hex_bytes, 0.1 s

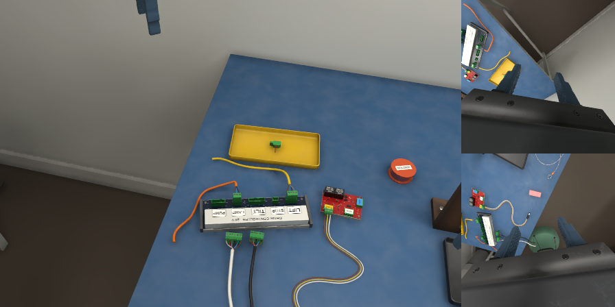R 292 432 211, 0 100 0, 40 0 -91, 72. L -146 428 704, 1 100 2, -39 -1 92, 64. Camera 728, 1 75 66, 100 -1 0

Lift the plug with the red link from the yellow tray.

7F970C8717FE7FD855B6380B79E8137D27BF8A7C84
